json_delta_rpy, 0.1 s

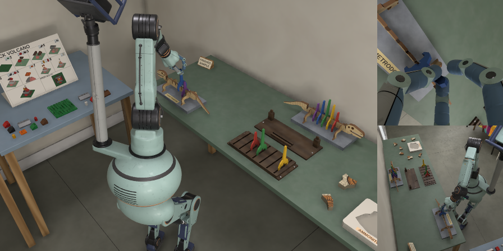R 430 76 164, 45 -26 -85, 0 -96 29, 9, tips 0 -6 146, 16 9 147, -9 9 145. Base. Camera -1156 -811 1282, 68 37 -64, 44 -90 -5

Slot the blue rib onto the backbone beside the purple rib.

{"arm": {"position": {"x": 0.0, "y": 0.0, "z": -1.9}, "grip": 0.00}}
